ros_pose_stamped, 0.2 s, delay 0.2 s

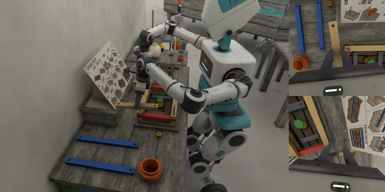R 505 -215 204, 11 -8 -99, 77 -62 14, 49. L 545 150 197, 18 -2 -98, -12 -99 0, 31. Base. Camera 548 1055 900, -4 -81 -58, -100 5 -1
right_pose: {position: {x: 0.5049, y: -0.2150, z: 0.2040}, orientation: {x: 0.900, y: 0.429, z: 0.033, w: 0.063}}
right_gripper: {position: 0.0491}
left_pose: {position: {x: 0.5449, y: 0.1497, z: 0.1971}, orientation: {x: 0.994, y: -0.059, z: 0.092, w: 0.004}}
left_gripper: {position: 0.0310}
base: {forward: 0.0000, left: 0.0000, turn_left: 0.000}

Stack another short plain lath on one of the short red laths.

right_pose: {position: {x: 0.5267, y: -0.3228, z: 0.1986}, orientation: {x: 0.993, y: 0.115, z: 0.003, w: 0.030}}
left_pose: {position: {x: 0.4459, y: 0.1197, z: 0.2131}, orientation: {x: 0.990, y: -0.112, z: 0.088, w: 0.007}}
left_gripper: {position: 0.0171}
